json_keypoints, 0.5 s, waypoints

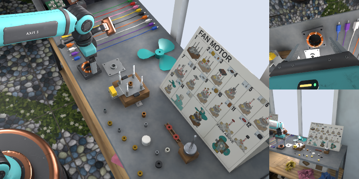R 529 266 62, 0 -1 -100, -32 95 -1, 96. Camera 542 -517 926, 13 57 -81, 97 -23 0
{"arm": {"points": [528.2, 266.6, 182.3, 547.4, 211.0, 62.7, 510.2, 320.6, 61.8]}}

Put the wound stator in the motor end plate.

{"arm": {"points": [526.4, 269.0, 142.2, 547.2, 214.5, 22.4, 505.6, 322.5, 22.0]}}
